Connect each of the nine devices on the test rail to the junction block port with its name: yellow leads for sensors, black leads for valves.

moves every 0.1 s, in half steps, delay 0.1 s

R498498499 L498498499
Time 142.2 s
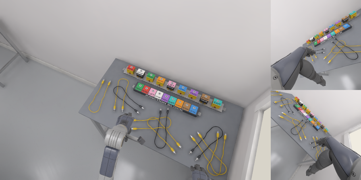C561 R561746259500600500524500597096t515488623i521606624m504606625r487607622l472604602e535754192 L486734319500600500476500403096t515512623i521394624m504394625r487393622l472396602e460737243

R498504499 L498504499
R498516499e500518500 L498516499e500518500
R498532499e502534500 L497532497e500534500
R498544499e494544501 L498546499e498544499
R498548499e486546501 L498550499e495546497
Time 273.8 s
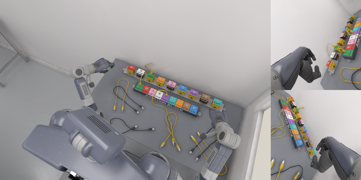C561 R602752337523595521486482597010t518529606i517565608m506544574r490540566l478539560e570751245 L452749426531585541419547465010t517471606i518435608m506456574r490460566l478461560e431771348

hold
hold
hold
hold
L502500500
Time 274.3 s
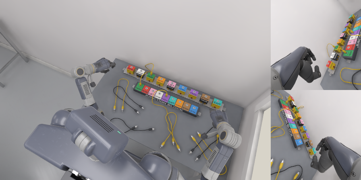C561 R602751337523595521486482597010t518529606i517565608m506544574r490540566l478539560e570751245 L453749426531585541419547465010t517471606i518435608m506456574r490460566l478461560e431771349

L512500499498500499500
L530502495491502498500
L549504492487504497500e504500501
L571506486483504498500e504500499
L590510480477502498500e508500498
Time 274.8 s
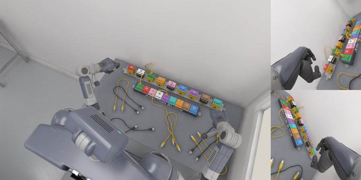C561 R603752337523595521486482597010t518529606i517565608m506544574r490540566l478539560e570751245 L464751424533589532419544463010t517471606i518435608m506456574r490460566l478461560e432771348

L608512469475504498500e512500497
L621518457473504499500e514500497
L634522444469502500500e514498497
L641524430468502502500e516496496
L643528413468500504500e517496496
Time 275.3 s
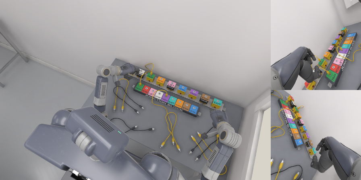C561 R603752337523595521486482597010t518529606i517565608m506544574r490540566l478539560e570751245 L499756410533594505417532454010t517471606i518435608m506456574r490460566l478461560e436770348

L641534397470498503500e517500494
L636540384472498505500e517500494
L627544371475498506500e519498495
L614546362479496505500e519496495
L598548356481496505500e519496495
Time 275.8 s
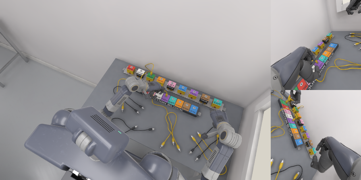C561 R603752337523595521486482597010t518529606i517565608m506544574r490540566l478539560e570751245 L536768375527594482417514446010t517471606i518435608m506456574r490460566l478461560e442769346

L579548354483496504500e519496495
L564548358486498501500e519496493
L549548366488498501500e517496494
L535546378488498501500e517496496
L523540393490500500500e516496496
